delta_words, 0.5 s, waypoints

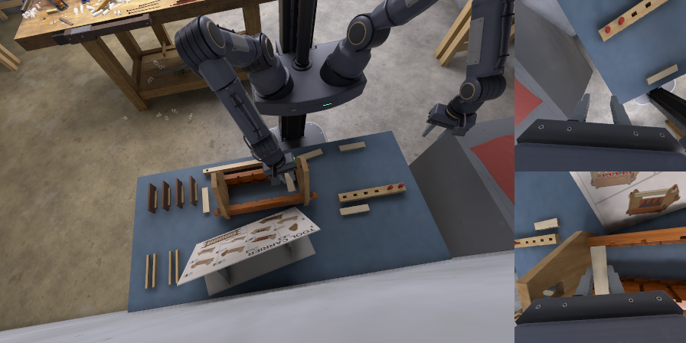R 32 827 346, 33 94 -12, -94 32 -15, 25. L 537 755 458, 0 100 0, -89 0 45, 38. Base. Camera 947, -9 90 42, 99 10 0

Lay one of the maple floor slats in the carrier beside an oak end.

R down 22 tipaway 0 close 25 L near 1 tipaway 0 B500501500
